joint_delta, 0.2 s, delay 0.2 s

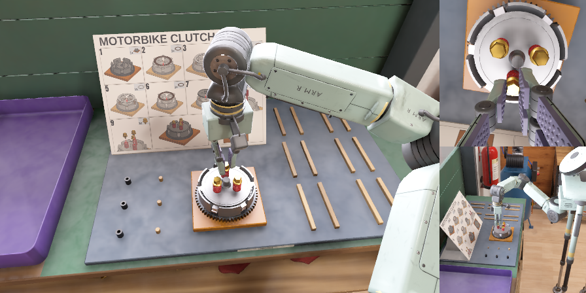R joints 42 110 -70 107 -64 102 -118, 633 127 119, 0 0 -100, -17 98 0, 13. Torso joints 580. Camera 225 178 590, 69 -7 -72, -9 -100 0

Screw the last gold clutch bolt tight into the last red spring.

R516544473499529458985496
